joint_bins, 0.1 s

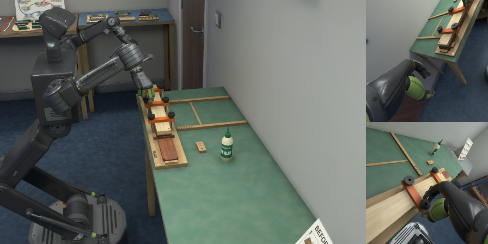R joints 118 0 -108 98 100 -104 155, 405 -2 103, 0 0 -100, 44 -90 0, 25, tips 15 25 124, 24 66 125, 6 65 125, -10 43 56, -22 42 51. L joints 144 98 -118 107 105 -82 -22, 370 438 150, 0 0 -100, -82 58 0, 37, tips 15 -21 124, 23 -73 125, 6 -73 125, -10 -40 66, -22 -39 60. Torso joints 338. Base. Camera 235 -1685 916, 17 86 -48, 98 -20 0

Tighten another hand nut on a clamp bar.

122 126 132 116 135 118 146 65 128 125 128 128 130 128 128 129 128 128 128 128 128 128 128 128 128 128 128 128 128 128 98 128 128 128 128 128 128 128 128 128 128 128 128 128 128 128 127 128 128 128
